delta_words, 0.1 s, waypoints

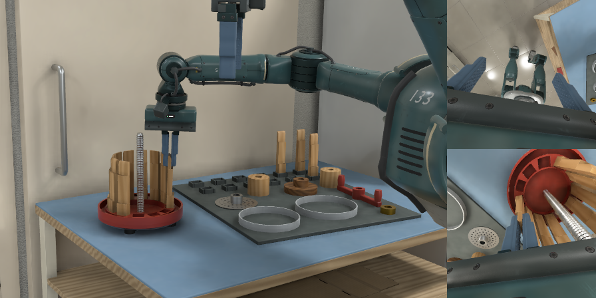R -114 360 1478, -3 100 6, -100 -3 -5, 6. L 12 93 948, 0 100 0, 9 0 100, 110. Base. Camera 508, 0 22 98, 100 -2 0

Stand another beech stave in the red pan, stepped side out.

R left 4 down 5 away 3 tipnear 2 tipright 2 close 6 L right 1 B500500500
